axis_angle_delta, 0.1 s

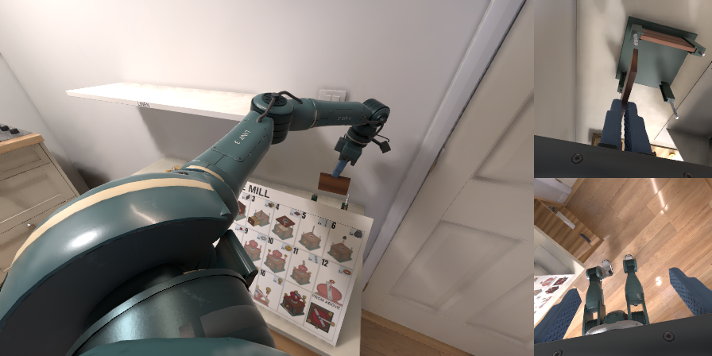R 391 -143 418, 0 0 -100, 0 -100 0, 110. L 568 407 206, -14 22 -97, -83 -55 -1, 6. Base. Head 57 34. Camera 77 74 557, 45 69 -56, 84 -54 0

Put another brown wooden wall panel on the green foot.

left position: 0.0 0.0 -0.5; rotation: 0.56 0.83 -0.03 0.2; gripper: 0.0
base: 0.0 0.0 0.0
